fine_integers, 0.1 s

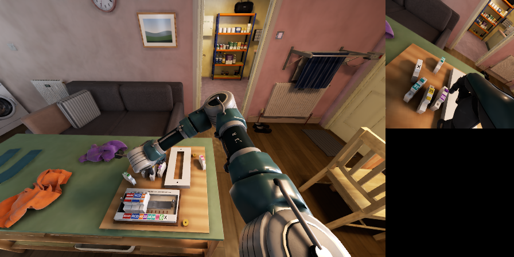R 541 -155 939, 5 5 -100, 66 -75 0, 39, tips 15 10 125, 15 83 125, 6 44 74, -10 39 65, -22 39 60. Base. Camera 121 -58 1493, 61 -49 -63, -63 -78 0
54138,-15461,93878,-29136,-10942,-949,3912,1459,956,12453,1477,8344,12545,636,4392,7410,-978,3944,6527,-2168,3918,5971,0,0,0

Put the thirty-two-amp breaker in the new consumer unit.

56367,-18401,92699,-29366,-10305,-960,3898,1456,947,12454,1480,8363,12546,637,4395,7427,-978,4037,6576,-2149,3920,5982,0,7,-1
